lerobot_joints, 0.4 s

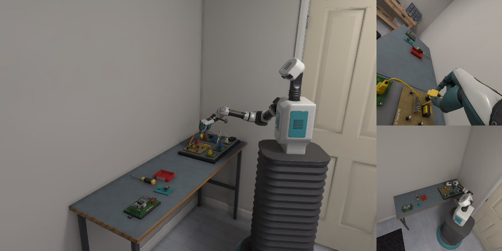R joints 12 58 93 94 -51 -53, 530 -426 171, 42 12 -90, 66 64 39, 7, tips 17 31 125, 16 61 126, 7 46 62, -10 43 55, -22 42 51. Torso joints 374. Base. Camera 470 1568 888, 8 -95 -31, -100 -8 1
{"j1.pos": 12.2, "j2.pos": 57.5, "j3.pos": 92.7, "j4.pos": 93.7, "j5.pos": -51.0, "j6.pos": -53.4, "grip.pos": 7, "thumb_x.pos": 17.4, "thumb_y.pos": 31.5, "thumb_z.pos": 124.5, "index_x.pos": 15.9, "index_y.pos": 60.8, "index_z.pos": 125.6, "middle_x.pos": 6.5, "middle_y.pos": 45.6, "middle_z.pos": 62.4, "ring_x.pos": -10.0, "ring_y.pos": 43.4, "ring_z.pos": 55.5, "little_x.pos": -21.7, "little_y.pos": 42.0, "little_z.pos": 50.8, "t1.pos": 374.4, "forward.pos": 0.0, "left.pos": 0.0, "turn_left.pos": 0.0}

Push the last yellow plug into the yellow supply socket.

{"j1.pos": 3.6, "j2.pos": 66.0, "j3.pos": 90.3, "j4.pos": 106.0, "j5.pos": -47.2, "j6.pos": -78.5, "grip.pos": 0, "thumb_x.pos": 18.2, "thumb_y.pos": 47.9, "thumb_z.pos": 119.4, "index_x.pos": 18.4, "index_y.pos": 44.6, "index_z.pos": 119.7, "middle_x.pos": 6.5, "middle_y.pos": 45.6, "middle_z.pos": 62.7, "ring_x.pos": -10.2, "ring_y.pos": 43.5, "ring_z.pos": 55.1, "little_x.pos": -21.3, "little_y.pos": 41.5, "little_z.pos": 50.6, "t1.pos": 374.4, "forward.pos": 0.0, "left.pos": 0.0, "turn_left.pos": 0.0}
